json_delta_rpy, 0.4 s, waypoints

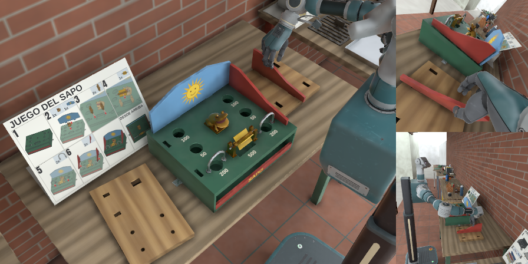R 513 -352 113, 0 0 -100, 12 99 0, 33, tips 15 23 124, 23 70 125, 7 71 125, -10 40 66, -22 39 59. Base. Camera -65 738 1152, 42 -48 -77, -76 -65 -1

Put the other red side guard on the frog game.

{"arm": {"position": {"x": 0.5, "y": -0.2, "z": -41.5}, "rotation": {"roll": -0.3, "pitch": 0.4, "yaw": 0.0}, "grip": 0.20, "thumb": {"thumb_x": 0.1, "thumb_y": 6.3, "thumb_z": 0.0}, "index": {"index_x": 0.0, "index_y": -7.6, "index_z": 0.0}, "middle": {"middle_x": 0.0, "middle_y": -8.9, "middle_z": 0.0}, "ring": {"ring_x": 0.1, "ring_y": -0.1, "ring_z": 0.6}, "little": {"little_x": 0.4, "little_y": -0.4, "little_z": -0.2}}, "base": {"forward": 0.0, "left": 0.2, "turn_left": 0.0}}
